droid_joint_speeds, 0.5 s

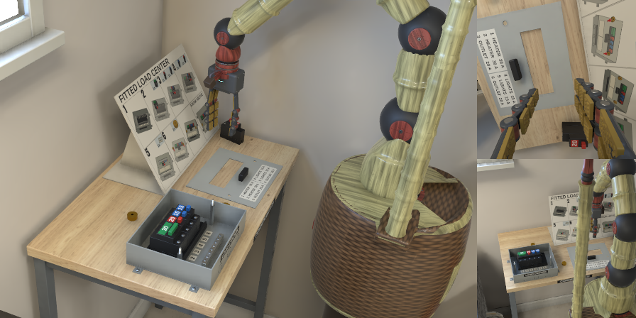R joints 1 4 34 100 -2 43 95, 528 -10 136, -1 -2 -100, 100 -7 0, 55. Torso joints 266. Camera -97 1357 975, 32 -78 -53, -90 -43 10

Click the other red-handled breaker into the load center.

[0.48, 0.23, -0.05, -0.24, 0.08, 0.06, -0.42, 0.59, 0.000]
